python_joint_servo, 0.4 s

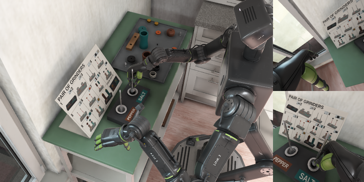R joints 26 20 -34 109 17 -76 55, 512 -66 881, 8 37 -92, 99 -11 4, 0, tips 15 37 124, 16 54 125, 6 45 63, -10 42 56, -22 42 51. L joints 32 59 -9 114 56 -90 25, 475 369 1025, 0 0 -100, -100 0 0, 96, tips 15 12 123, 21 -106 124, 4 -106 125, -13 -107 122, -28 -104 102. Torso joints 437. Base. Camera 249 897 2085, 15 -60 -78, -97 -24 0
right.servo_j([0.453, 0.350, -0.595, 1.910, 0.297, -1.327, 0.959])
right.gripper.move(0.000)
right.move_thumb(0.015, 0.037, 0.124)
right.move_index(0.016, 0.054, 0.125)
right.move_middle(0.006, 0.045, 0.063)
right.move_ring(-0.010, 0.042, 0.056)
right.move_little(-0.022, 0.042, 0.051)
left.servo_j([0.556, 1.029, -0.154, 1.983, 0.979, -1.575, 0.430])
left.gripper.move(0.096)
left.move_thumb(0.015, 0.012, 0.123)
left.move_index(0.021, -0.106, 0.124)
left.move_middle(0.004, -0.106, 0.125)
left.move_ring(-0.013, -0.107, 0.122)
left.move_little(-0.028, -0.104, 0.102)
torso.move(0.437)
base.move(0.000, 0.000, 0.000)

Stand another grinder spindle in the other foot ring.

right.servo_j([0.423, 0.351, -0.603, 1.882, 0.277, -1.273, 0.956])
right.move_thumb(0.016, 0.044, 0.122)
right.move_index(0.017, 0.047, 0.123)
right.move_ring(-0.010, 0.041, 0.056)
right.move_little(-0.022, 0.041, 0.051)
